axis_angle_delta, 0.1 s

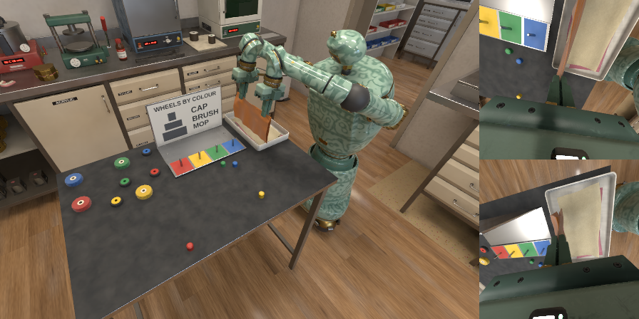R 575 -204 167, 15 -1 -99, -99 1 -15, 2. L 580 -36 168, 15 1 -99, -99 2 -15, 2. Base. Camera 1139 588 691, -42 -60 -68, -83 56 2

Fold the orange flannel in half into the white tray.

right position: 0.5 -1.9 0.0; rotation: -0.08 -1.00 0.00 1.1; gripper: 0.0
left position: 0.4 -1.8 0.0; rotation: -0.05 -1.00 -0.05 0.9; gripper: 0.0
